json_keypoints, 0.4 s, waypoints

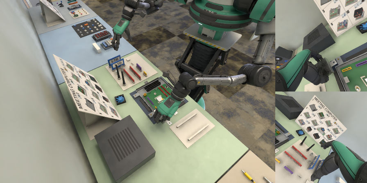R 408 -327 211, -1 0 -100, 100 -1 -1, 96, tips 15 -12 123, 24 106 124, 6 106 126, -10 40 66, -22 39 59. L 550 115 70, 1 0 -100, -100 8 -1, 52, tips 16 -9 125, 23 -76 125, 6 -75 126, -10 -42 56, -22 -41 51. Base. Camera 846 295 703, -39 -47 -79, -72 69 -5
{"right": {"points": [409.1, -326.4, 330.6, 350.4, -326.4, 211.0, 466.4, -327.1, 210.3], "thumb": [15.4, -11.7, 123.2], "index": [23.7, 105.7, 124.3], "middle": [6.3, 106.4, 125.6], "ring": [-9.5, 40.1, 65.8], "little": [-21.6, 39.3, 59.3]}, "left": {"points": [548.4, 114.8, 190.5, 514.3, 117.9, 70.0, 585.8, 112.3, 71.0], "thumb": [15.7, -8.8, 124.6], "index": [23.2, -75.7, 125.4], "middle": [6.2, -75.4, 125.6], "ring": [-10.3, -41.9, 56.4], "little": [-21.8, -41.4, 51.0]}, "base": [0.0, 0.0, 0.000]}

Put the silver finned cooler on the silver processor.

{"right": {"points": [409.1, -326.4, 330.7, 350.4, -326.4, 211.1, 466.4, -327.1, 210.4], "thumb": [15.3, -11.8, 123.3], "index": [24.2, 105.7, 124.2], "middle": [6.3, 106.6, 125.6], "ring": [-9.6, 40.1, 65.4], "little": [-21.4, 39.3, 59.0]}, "left": {"points": [480.6, 41.6, 206.2, 453.3, 46.5, 85.9, 510.2, 37.0, 86.5], "thumb": [17.4, -45.5, 117.4], "index": [21.6, -58.3, 122.1], "middle": [5.7, -57.0, 119.9], "ring": [-9.6, -41.2, 56.8], "little": [-21.4, -41.4, 50.8]}, "base": [0.2, -0.3, 0.000]}
